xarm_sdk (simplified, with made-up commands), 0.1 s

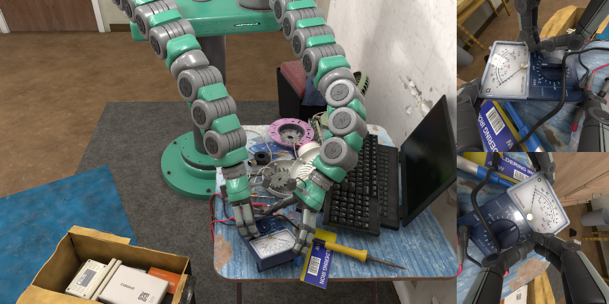R 917 -8 70, 57 18 -80, 80 -35 49, 0, tips 0 -6 143, 12 5 145, -12 9 146. L 915 74 51, 32 -63 -71, -95 -17 -27, 126, tips 0 85 139, 12 -82 142, -12 -84 141. Camera 1451 -160 808, -75 13 -65, 18 98 -1
right.set_servo_cartesian([917.3, -8.1, 69.9, 148.3, -19.8, 78.4])
right.set_gripper_position(0)
right.move_thumb(0.0, -5.6, 143.0)
right.move_index(11.5, 5.2, 145.0)
right.move_middle(-11.5, 9.2, 146.2)
left.set_servo_cartesian([915.1, 74.3, 51.1, -158.8, -40.8, -93.8])
left.set_gripper_position(850)
left.move_thumb(0.0, 85.4, 139.1)
left.move_index(11.5, -82.2, 141.6)
left.move_middle(-11.5, -83.6, 140.9)

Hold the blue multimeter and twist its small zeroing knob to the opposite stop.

right.set_servo_cartesian([917.1, -6.9, 66.4, 145.6, -12.9, 97.8])
right.move_thumb(0.0, -4.6, 143.1)
right.move_index(11.5, 4.8, 144.8)
right.move_middle(-11.5, 4.8, 145.0)
left.set_servo_cartesian([914.9, 73.3, 50.2, -158.2, -40.6, -94.7])
left.move_thumb(0.0, 60.9, 148.5)
left.move_index(11.5, -61.1, 148.7)
left.move_middle(-11.5, -61.6, 149.0)
